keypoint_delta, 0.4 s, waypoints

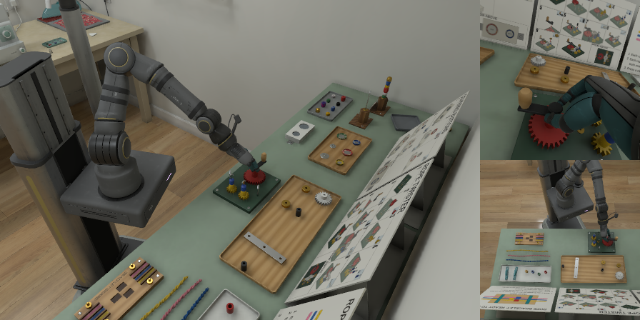R 50 763 863, 42 87 26, 52 0 -85, 6, tips 17 27 104, 13 52 104, 5 38 53. Base. Camera 826, 0 65 76, 100 0 0

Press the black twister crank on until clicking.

R501498502496501502501501494t500498500i500501500m500500500 B500501500
